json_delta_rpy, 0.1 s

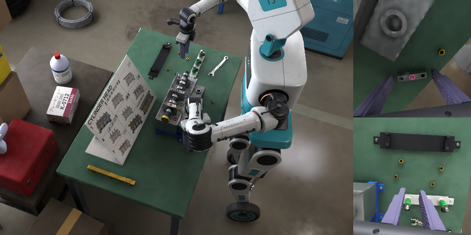R 420 -310 923, 0 0 -100, -35 -94 0, 32. L 321 176 828, -11 21 -97, -89 -46 0, 90. Base. Camera 401 1168 2517, 1 -56 -83, -100 -8 4

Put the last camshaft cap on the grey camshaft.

{"left": {"position": {"x": -0.4, "y": 0.4, "z": -2.4}}}
